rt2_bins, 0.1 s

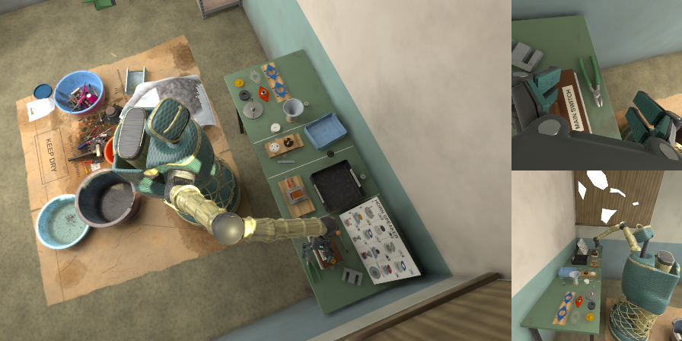R 770 -492 134, -7 -54 -84, -99 10 2, 112. Base. Camera 518 -550 1648, -5 31 -95, 100 6 -3

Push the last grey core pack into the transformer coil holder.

0 145 120 128 126 128 125 0 128 128 128
